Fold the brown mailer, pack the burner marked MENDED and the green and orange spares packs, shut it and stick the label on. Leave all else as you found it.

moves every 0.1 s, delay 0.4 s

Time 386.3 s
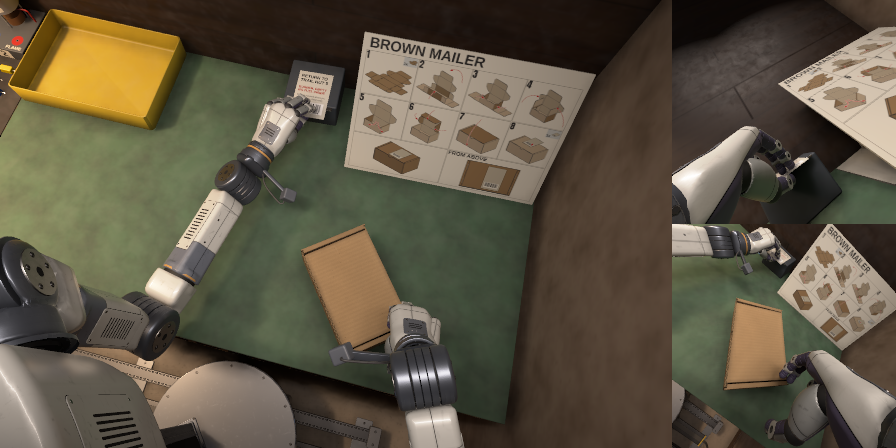C570 R526707271496597477516524596059t515509624i524584625m506584625r490540566l479539559e538662178 L484729395545554571471584454003t515462624i524445625m506443626r490459565l478461559e417717279

Lr500500497l500500498
L500502500500500500500l500500498
L497498496503500498500r500499497l500500498e505499492
L494494491506500496500e508498485
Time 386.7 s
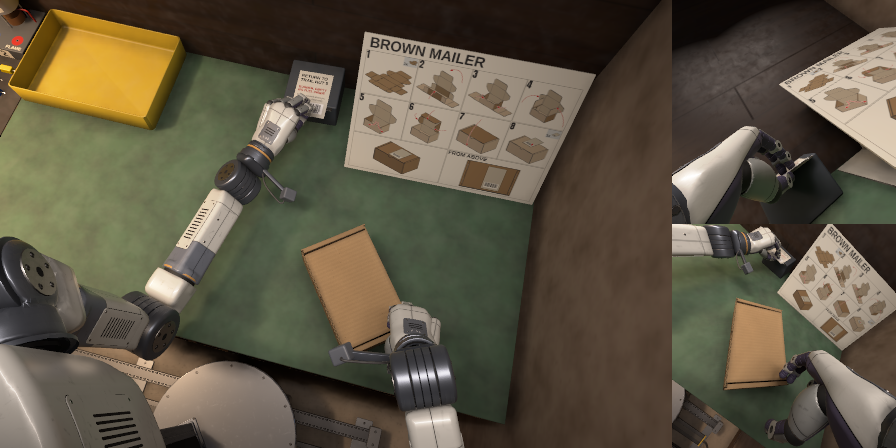C570 R526707271496597477516524596059t515509624i524584625m506584625r490540566l479539559e538662178 L484728395545554571471584454000t516460623i524445625m507444625r490460561l479460555e417717279

L492490487508500495500i499506498m499506498l500499498e507499482
L490485483508500495500t500493498r500499499e502499482
L489478485507500496500i499505498e491501487
L490474487504500497500r500499499e481501491
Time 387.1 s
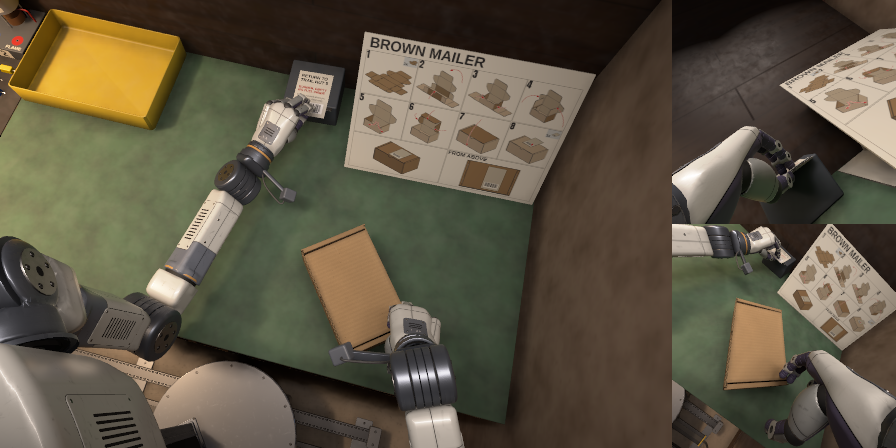C570 R526707271496597477516524596059t515509624i524584625m506584625r490540566l479539559e538662178 L484728395546552572472585456000t516459623i524445625m507446625r490459558l479460553e419717278

L492470488502500498500t501492497r499499499l500499500e473502493
L492468486e469501495
L494469480500502500500
L497473475500504500500
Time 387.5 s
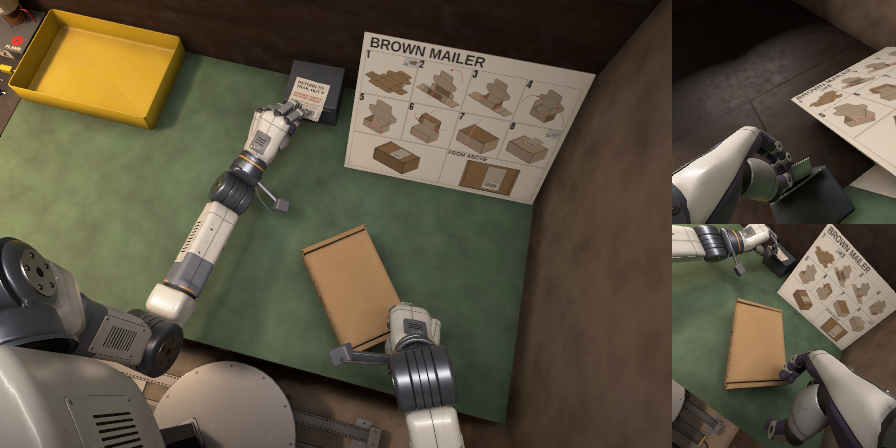C570 R526707271496597477516524596059t515509624i524584625m506584625r490540566l479539559e538662178 L481722390549541577478591465000t515459623i524447625m506448625r490458557l478459551e419717271

L502481470499507499500
L508488465499509498500
L512494461499512498500
L514497457499513498500
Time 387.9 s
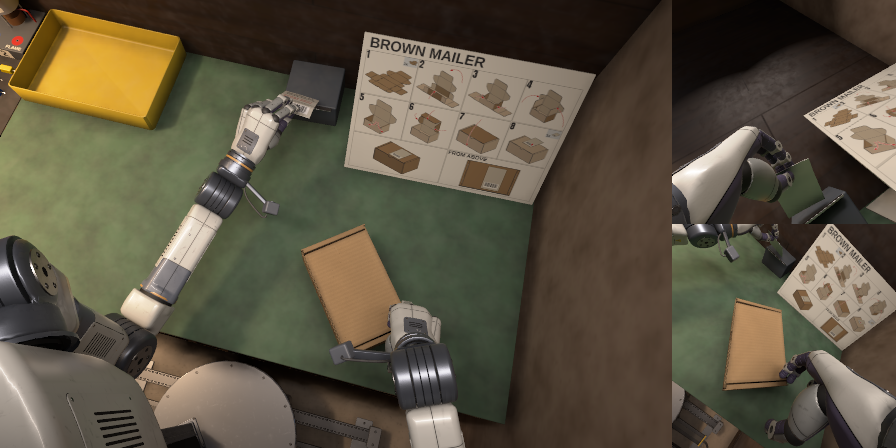C570 R526707271496597477516524596059t515509624i524584625m506584625r490540566l479539559e538662178 L478709383550540577479592467000t515459623i524447624m506448625r490457556l478458551e406717268

L514498456499514499500
L515499455499514499500
L516499455499514498500e476494500
L516500456498514498500e479494501
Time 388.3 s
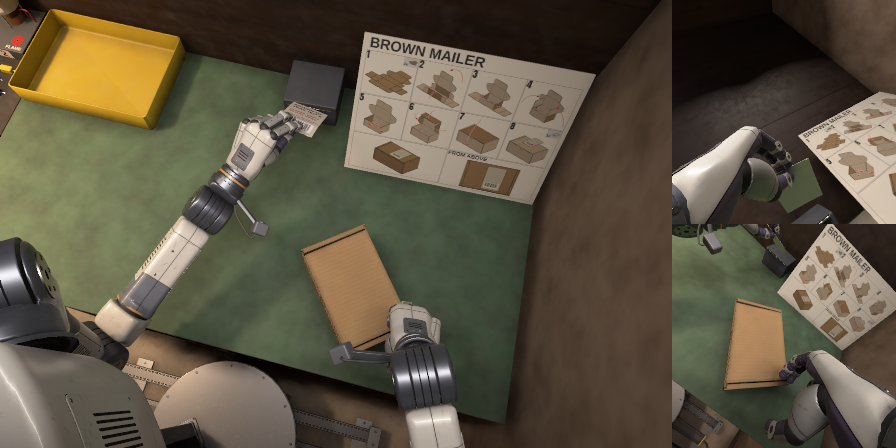C570 R526707271496597477516524596059t515509624i524584625m506584625r490540566l479539559e538662178 L481703368560540570476592468000t515459623i524447624m506448625r489457556l478458551e395716264

L515500456498514499500e483495500
L515499456499514499500
L516498456499514498500
L516499456498514498500
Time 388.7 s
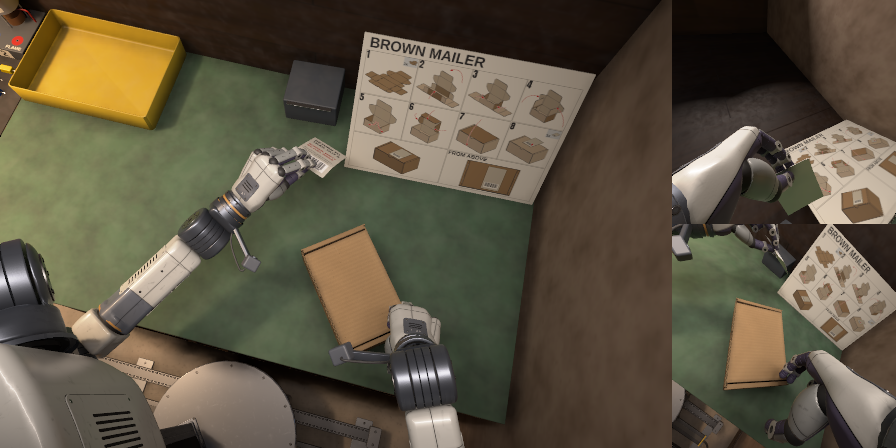C570 R526707271496597477516524596059t515509624i524584625m506584625r490540566l479539559e538662178 L488702349573539556472592472000t515459623i524447624m506448625r489457556l478458551e385713262

L516499456498514498500
L516499456499514498500
L516500455499515499500e493499514
L516500455498515499500t500492497i499505498m500503499e495500517
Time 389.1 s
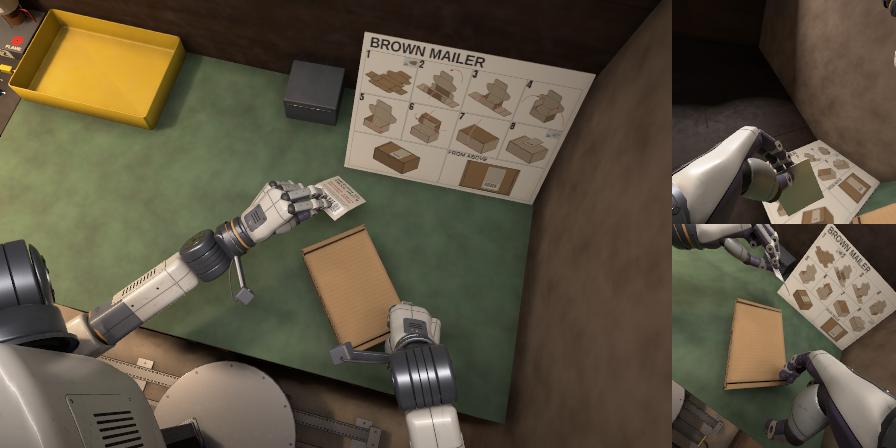C570 R526707271496597477516524596059t515509624i524584625m506584625r490540566l479539559e538662178 L495702329583538539469592476000t515459623i524447624m506448625r489457556l478458551e379712261

L516499456498514498500e499502516
L515499459499513498500e503503514
L509500475499508499500
L503500491
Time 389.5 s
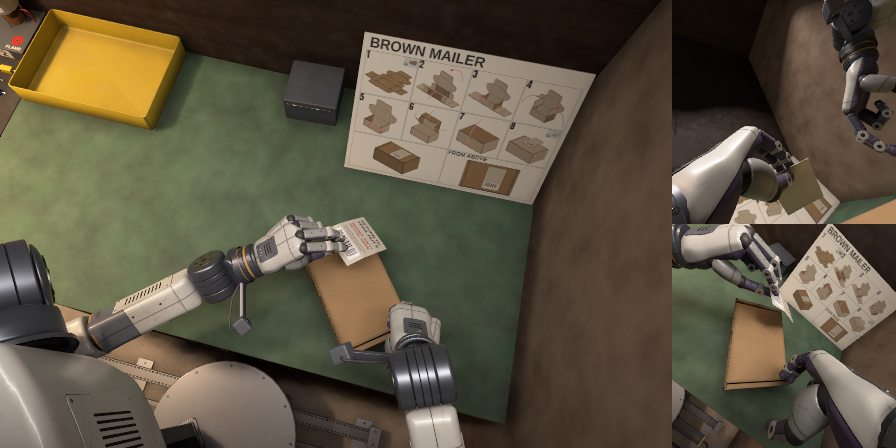C570 R526707271496597477516524596059t515509624i524584625m506584625r490540566l479539559e538662178 L503701310591537521467592481000t515459623i524447624m506448625r489457556l478458551e377711264

L500500499500501500500
hold
L500501500
L499509499500498500500
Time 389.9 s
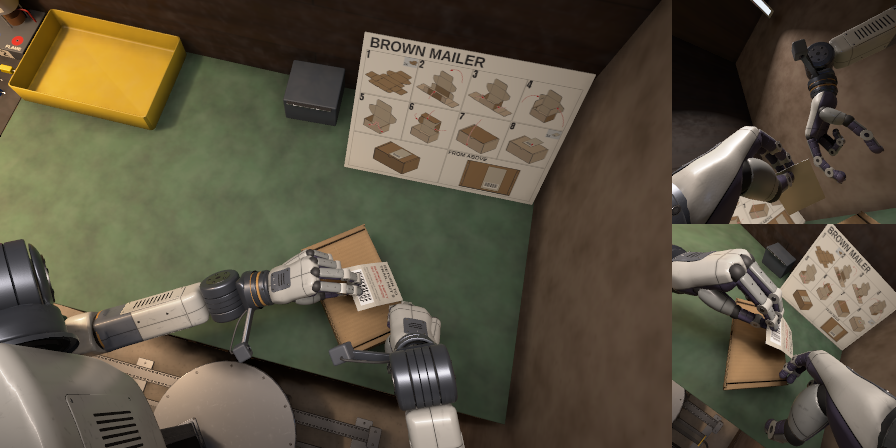C570 R526707271496597477516524596059t515509624i524584625m506584625r490540566l479539559e538662178 L509701293593535505466593485000t515459623i524448624m506448625r489457556l478458551e377712268

R500501501 L498518498500497500500
R498503509 L497522496500496500500
R495505519500499500500 L497521497500496500500e503497478
R493507524 L497518498e501498489
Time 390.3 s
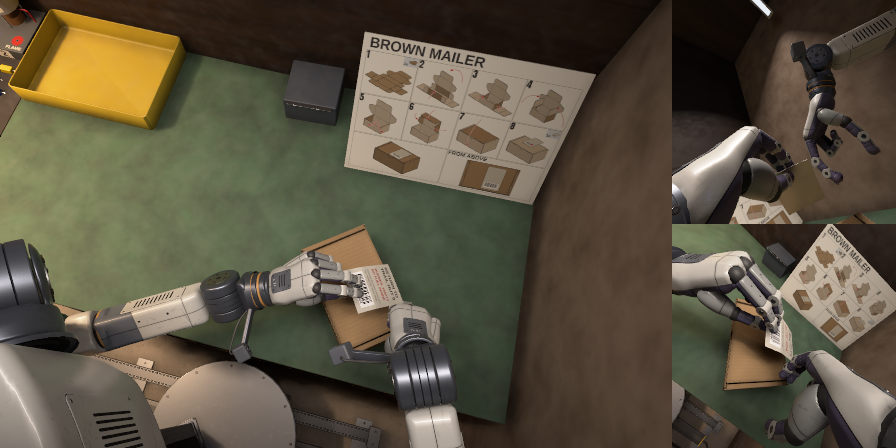C570 R526707271496597477516524596059t515509624i524584625m506584625r490540566l479539559e538662178 L509701293594535504466593485000t515459623i524448624m506448625r489457556l478458551e377712269

R493508525500499500500 L497515500e499499497
R493509522500499500500 L495514499500500499500e498499498
R494510518 L493515497501500497500e497498498
R495513514 L493516496503500495500e499499499
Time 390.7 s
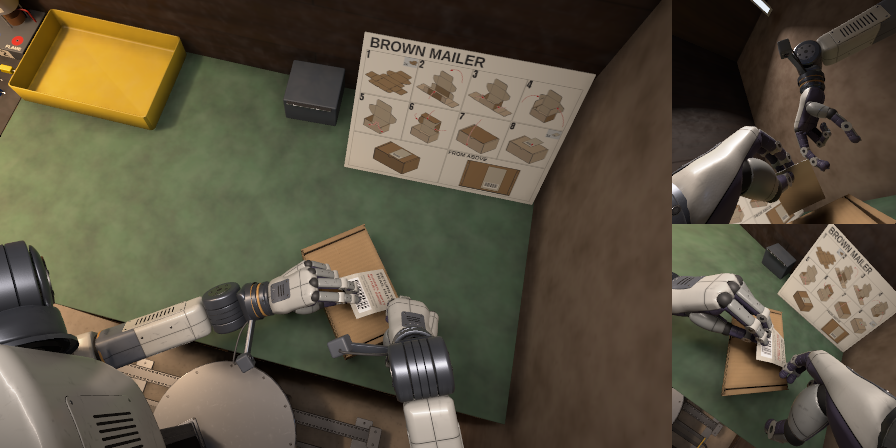C570 R525708275496597477515524596059t515509624i524584625m506584625r490540566l479539559e537662182 L508709291593535509467593483000t515459623i524448624m506448625r489457556l478458551e379711258

R495516512 L494514497503500494500e501501501
R495517511 L497509499502500496500e501501502
R496515510 L499504500
R498512506
